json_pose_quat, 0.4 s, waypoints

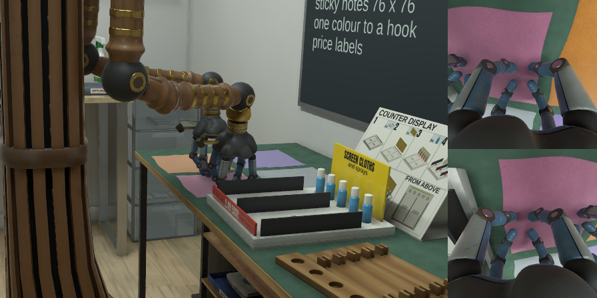R 425 -9 22, 0 17 -99, 71 70 12, 41, tips 0 -31 179, 29 0 179, 0 30 179, -31 0 179. L 427 158 22, 0 -17 -98, -71 69 -12, 41, tips 0 31 179, 30 0 179, 0 -30 179, -31 -1 179. Base. Camera -239 -1674 548, 35 91 -23, 94 -35 4
{"right": {"position": [0.425, -0.009, 0.022], "rotation": [0.032, -0.382, -0.920, -0.079], "gripper": 0.041, "thumb": [0.000, -0.031, 0.179], "index": [0.029, 0.000, 0.179], "middle": [0.000, 0.030, 0.179], "ring": [-0.031, 0.000, 0.179]}, "left": {"position": [0.427, 0.158, 0.022], "rotation": [0.034, 0.383, -0.920, 0.080], "gripper": 0.041, "thumb": [0.000, 0.031, 0.179], "index": [0.030, 0.000, 0.179], "middle": [0.000, -0.030, 0.179], "ring": [-0.031, -0.001, 0.179]}, "base": [0.000, 0.000, 0.000]}

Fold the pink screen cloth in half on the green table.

{"right": {"position": [0.425, -0.014, 0.020], "rotation": [0.031, -0.382, -0.920, -0.081], "gripper": 0.028, "thumb": [0.000, -0.024, 0.179], "index": [0.022, 0.000, 0.179], "middle": [0.000, 0.022, 0.179], "ring": [-0.023, 0.000, 0.179]}, "left": {"position": [0.426, 0.161, 0.020], "rotation": [0.034, 0.382, -0.920, 0.081], "gripper": 0.026, "thumb": [0.000, 0.023, 0.179], "index": [0.021, 0.000, 0.179], "middle": [0.000, -0.021, 0.179], "ring": [-0.024, 0.000, 0.179]}}
